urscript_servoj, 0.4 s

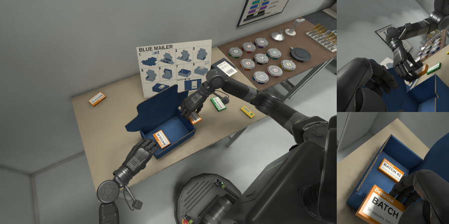R joints 46 35 -37 102 78 -85 -36, 447 -124 122, 0 -1 -100, 15 99 -1, 50, tips 15 12 124, 21 77 125, 4 77 125, -13 77 122, -27 74 109. L joints 24 58 -26 110 131 -51 -77, 406 155 191, 20 -65 -73, -7 74 -67, 36, tips 15 -21 124, 21 -72 125, 4 -72 125, -13 -73 121, -28 -75 109. Torso joints 278. Base. Camera 203 257 885, 38 -34 -86, -65 -76 1
servoj([0.8038, 0.6139, -0.6513, 1.7757, 1.3580, -1.4791, -0.6351]) # right
rq_move(121) # right
set_thumb([0.015, 0.012, 0.124]) # right
set_index([0.021, 0.077, 0.125]) # right
set_middle([0.004, 0.077, 0.125]) # right
set_ring([-0.013, 0.077, 0.122]) # right
set_little([-0.027, 0.074, 0.109]) # right
servoj([0.4120, 1.0193, -0.4534, 1.9117, 2.2885, -0.8900, -1.3470]) # left
rq_move(159) # left
set_thumb([0.015, -0.021, 0.124]) # left
set_index([0.021, -0.072, 0.125]) # left
set_middle([0.004, -0.072, 0.125]) # left
set_ring([-0.013, -0.073, 0.121]) # left
set_little([-0.028, -0.075, 0.109]) # left
set_torso([0.278])
set_base([0.000, 0.000, 0.0000])

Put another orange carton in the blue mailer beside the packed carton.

servoj([0.9118, 0.3937, -0.7615, 1.6308, 1.2607, -1.4630, -0.5919]) # right
rq_move(160) # right
set_thumb([0.015, 0.022, 0.123]) # right
set_index([0.020, 0.072, 0.125]) # right
set_middle([0.004, 0.074, 0.125]) # right
set_ring([-0.013, 0.076, 0.121]) # right
set_index([0.021, -0.073, 0.125]) # left
set_base([0.000, 0.000, -0.0003])
